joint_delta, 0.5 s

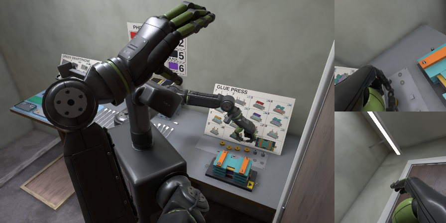R joints 51 140 51 91 -55 73 -140, 57 -200 770, 91 15 -39, 39 4 92, 96, tips 15 -12 123, 21 106 124, 4 106 125, -13 107 122, -28 104 102. L joints 84 33 -88 80 89 -51 -6, 584 86 103, 0 0 -100, -62 78 0, 5, tips 18 -32 107, 18 -60 109, 6 -43 69, -10 -41 61, -22 -40 56. Torso joints 443. Base. Camera -173 -555 920, 38 74 -55, 87 -49 -4

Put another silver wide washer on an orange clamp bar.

R498502500497500500498500t500500500 L533623484797394476719495t500498498i501505498m500500500r500500500l500500500 T499 B500500500
